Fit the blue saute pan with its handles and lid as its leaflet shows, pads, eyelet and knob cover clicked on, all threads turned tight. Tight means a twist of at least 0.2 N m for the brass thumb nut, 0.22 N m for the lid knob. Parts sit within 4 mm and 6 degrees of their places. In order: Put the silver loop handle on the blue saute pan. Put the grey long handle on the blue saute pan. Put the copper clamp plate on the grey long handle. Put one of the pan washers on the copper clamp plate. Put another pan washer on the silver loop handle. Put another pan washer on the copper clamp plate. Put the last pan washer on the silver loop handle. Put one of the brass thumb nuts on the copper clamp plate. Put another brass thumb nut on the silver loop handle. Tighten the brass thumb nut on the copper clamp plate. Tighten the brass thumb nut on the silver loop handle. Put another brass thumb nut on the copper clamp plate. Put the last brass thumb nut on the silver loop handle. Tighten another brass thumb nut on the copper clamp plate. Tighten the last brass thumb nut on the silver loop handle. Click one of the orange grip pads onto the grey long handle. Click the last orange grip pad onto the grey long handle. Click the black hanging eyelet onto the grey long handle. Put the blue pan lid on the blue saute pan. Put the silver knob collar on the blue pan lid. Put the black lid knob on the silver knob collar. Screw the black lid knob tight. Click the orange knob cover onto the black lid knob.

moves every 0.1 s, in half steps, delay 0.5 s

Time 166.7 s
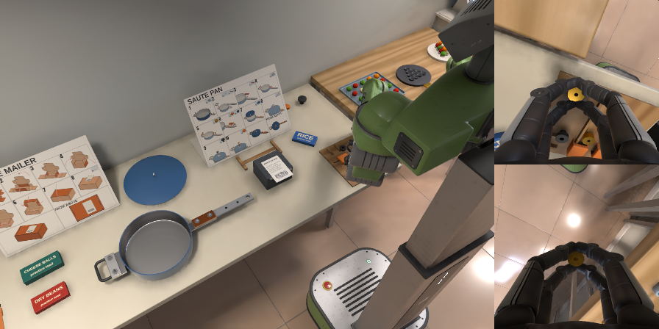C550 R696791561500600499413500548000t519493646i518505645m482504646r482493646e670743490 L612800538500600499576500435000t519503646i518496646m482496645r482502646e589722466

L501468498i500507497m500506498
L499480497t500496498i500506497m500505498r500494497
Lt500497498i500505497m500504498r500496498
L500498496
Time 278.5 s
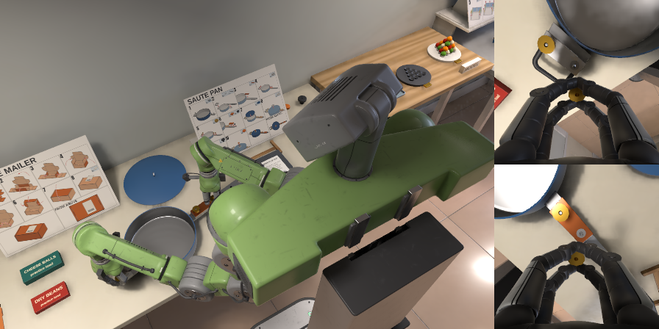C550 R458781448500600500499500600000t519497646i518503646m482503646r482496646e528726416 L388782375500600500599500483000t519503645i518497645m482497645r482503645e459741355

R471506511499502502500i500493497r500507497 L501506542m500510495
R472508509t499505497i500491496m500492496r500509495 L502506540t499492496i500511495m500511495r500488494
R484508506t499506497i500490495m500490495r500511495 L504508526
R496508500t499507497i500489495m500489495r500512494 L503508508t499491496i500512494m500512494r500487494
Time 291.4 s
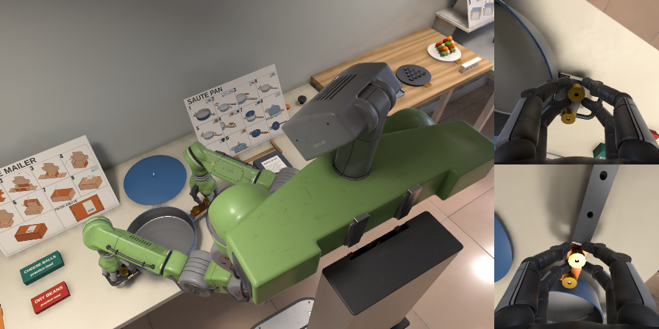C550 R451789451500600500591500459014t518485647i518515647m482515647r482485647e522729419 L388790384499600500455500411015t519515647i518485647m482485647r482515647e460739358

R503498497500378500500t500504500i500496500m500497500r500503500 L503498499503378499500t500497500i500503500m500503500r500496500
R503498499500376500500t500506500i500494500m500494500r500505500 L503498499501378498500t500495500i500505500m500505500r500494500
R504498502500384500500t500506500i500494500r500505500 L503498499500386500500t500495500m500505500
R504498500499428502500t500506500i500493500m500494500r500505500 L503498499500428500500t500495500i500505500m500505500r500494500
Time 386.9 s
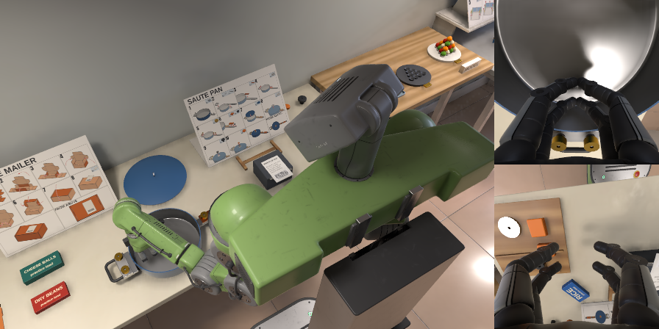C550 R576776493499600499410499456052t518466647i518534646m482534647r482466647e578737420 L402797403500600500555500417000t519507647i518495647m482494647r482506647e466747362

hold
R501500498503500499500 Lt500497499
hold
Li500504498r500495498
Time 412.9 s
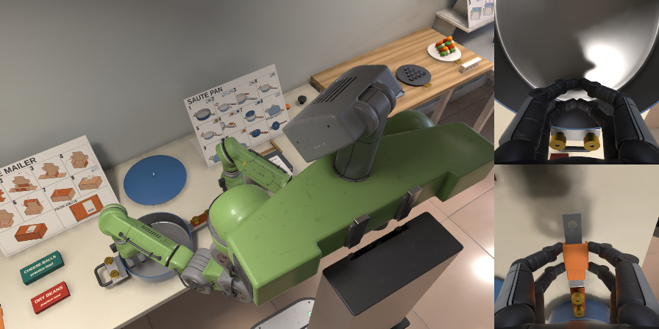C550 R477787452500600500550500414031t518475646i518522645m482523645r482476646e543736414 L393797398500600500555500417000t519510643i518496644m482494643r482507643e461746363

Lt500481489i500526480m500528480r500472480
Lt500488494i500518488m500519488r500481488
R504496500 Lt500495498i500509495m500510495r500490495
Lt500502501i500500501m500500501r500499500
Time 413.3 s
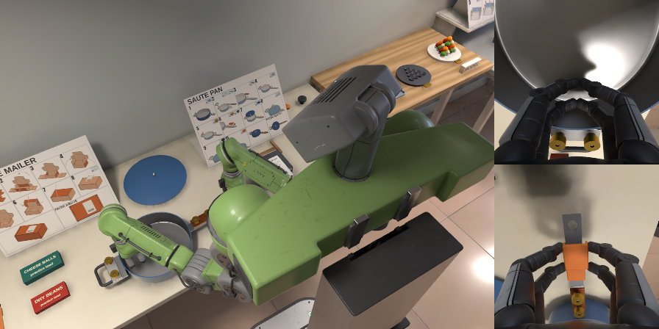C550 R477787452500600500550500414031t518475646i518522645m482523645r482476646e543737414 L393797398500600500555500417000t519509642i518498643m482495643r482506643e461746363

Lt500505502i500496503m500497502r500503502
hold
Lt500501500i500499500m500501500r500499500
Lt500486493i500519488m500519489r500480489
Lt500474485i500534474m500534475r500465475
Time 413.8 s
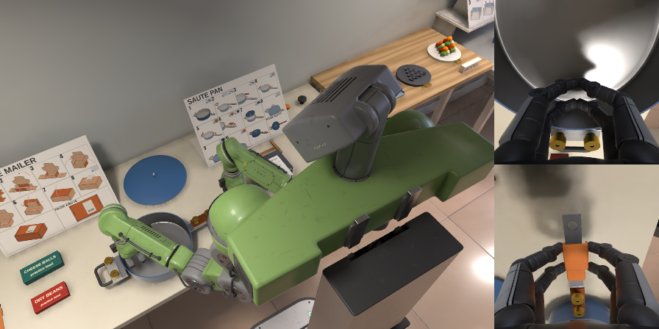C550 R477787452500600500550500414031t518475646i518522645m482523645r482476646e543737414 L393797398500600500555500417000t519508642i518497643m482495643r482506643e461746363

Lt500474484i500534472m500535472r500464472
Lt500482490i500526482m500527481r500473481
Lt499489494i500518489m500518489r500482489
R499504502500498500500 L502508505t499496498i500509496m500509496r500491495
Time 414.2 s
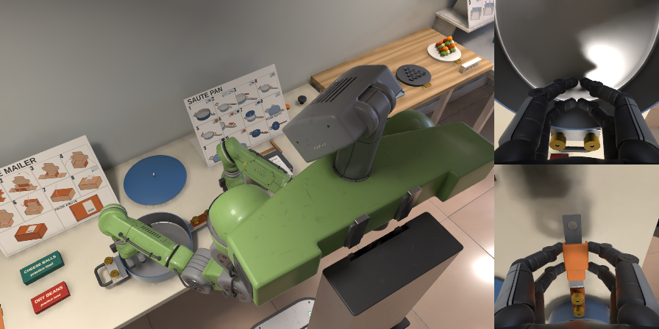C550 R477787452500600500550500414031t518475646i518522645m482523645r482476646e543737414 L393797398500600500555500417001t519511644i518495645m482493644r482508644e461746363

R498510504 L502520510t500503501i500499501m500499501r500501500
R498510504 L502524510t500505502i500496503m500497502r500503502
L501520507i500496502r500502501
L500516504t500498499i500503498m500504498r500495498
L503516499t500484491i500520486m500522486r500477486
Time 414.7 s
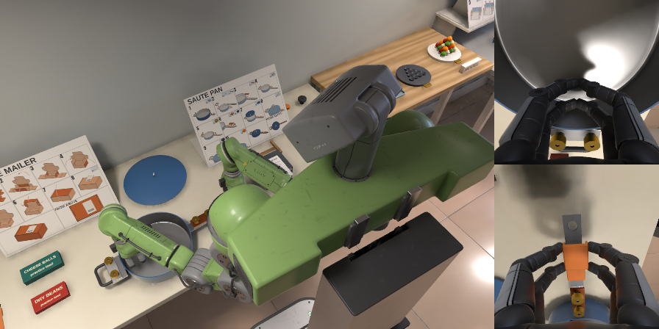C550 R477787452500600500550500414031t518475646i518522645m482523645r482476646e543737414 L393797398500600500555500417000t519507642i518497643m482496642r482505643e461746363

Lt500472483i500534473m500536473r500462473
L502514501t500471483i500534472m500536472r500461471
Lt500472485i500534474m500536474r500462473
Ri500458477 Lt500472484i500534474r500461473
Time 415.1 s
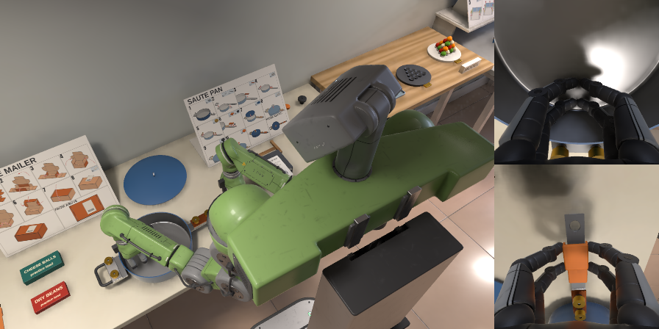C550 R476788453500600500551500414031t518475646i518522645m482523645r482476646e543737414 L392802400500600500555500417000t519512644i518496644m482493644r482509644e460746363

Lt500471484i500535474m500537473
Lt500470484i500535473r500460472
R497500501 Lm500538472r500460471
R495502502 Li500536471
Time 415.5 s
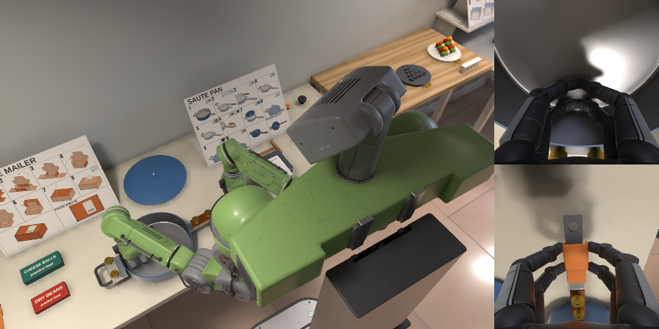C550 R477788452500600500551500414031t518475646i518522645m482523645r482476646e543737414 L393802400500600500555500417000t519509642i518500641m482497641r482506642e460747363

Lt500469482m500539471r500459470
Li500537471m500539470
R498500504
Lr500458469
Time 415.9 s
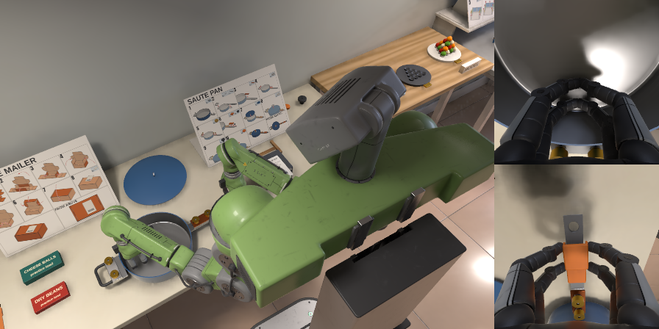C550 R477788453500600500551500414031t518475646i518522645m482523645r482476646e543737414 L393802400500600500555500417000t519509644i518500643m482497643r482506644e460746364

R497504501 Li500537470
R497510501 Lt500468481m500540469
R497514501
R498516504e503500499
R499514502e503500499
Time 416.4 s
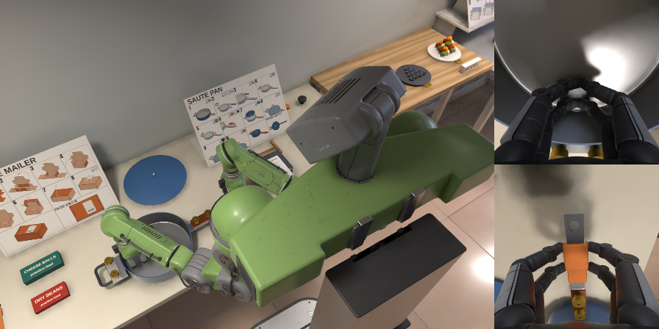C550 R477788453500600500551500414031t518475646i518522645m482523645r482476646e542737415 L393802400500600500555500417000t519509644i518500644m482497644r482506645e460746364

R499508502e501500498
Re501502498
Li500538469
hold
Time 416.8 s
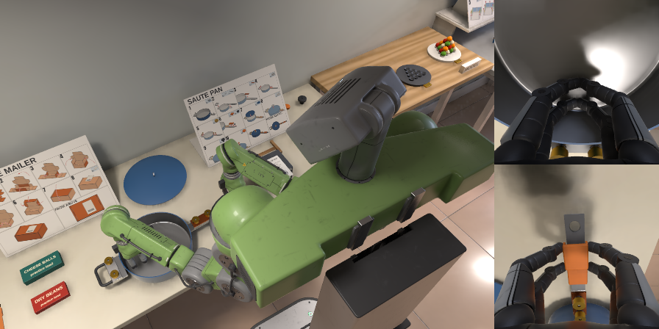C550 R477790453500600500551500414031t518475646i518522645m482523645r482476646e542737415 L393802400500600500555500417000t519509645i518500644m482497644r482506645e460746364

hold
R497504501
R496502498
R495502498
hold
R497502501
R500502504
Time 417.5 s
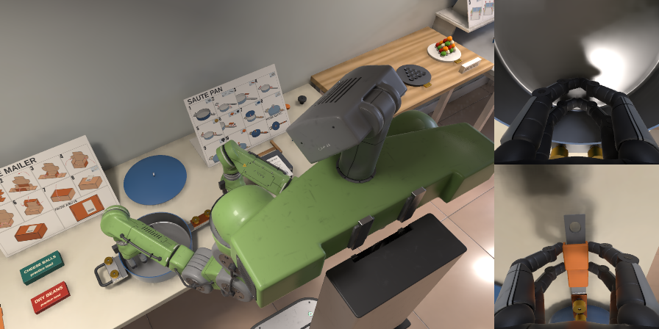C550 R477791453500600500551500414031t518475645i518522645m482523645r482476646e542737415 L393802400500600500555500417000t519509645i518500644m482497645r482506645e460746364

hold
R503500503
R503500503
hold
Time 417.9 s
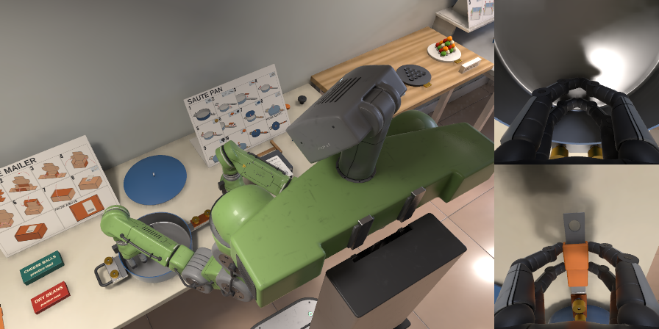C550 R476791453500600500551500414031t518475646i518522645m482523645r482476646e542737415 L393802400500600500555500417000t519509645i518500644m482497645r482506645e460746364

R500502504
hold
R497502501
R496502500
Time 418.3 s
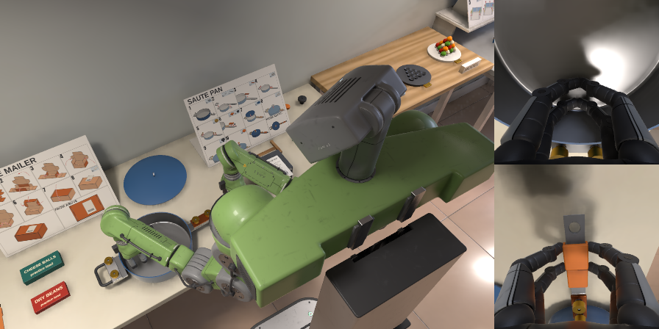C550 R477791453500600500551500414031t518475646i518522645m482523645r482476646e542737415 L393802400500600500555500417000t519509645i518500644m482497645r482506645e460746364

R494502499
hold
R496504500
hold
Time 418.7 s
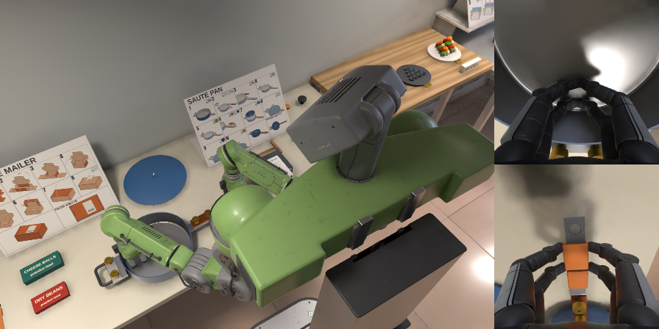C550 R477791453500600500551500414031t518475645i518522645m482523645r482476646e543737415 L393802400500600500555500417000t519509645i518500644m482497645r482506645e460746364

R497504501
hold
hold
R499508502 L501522503
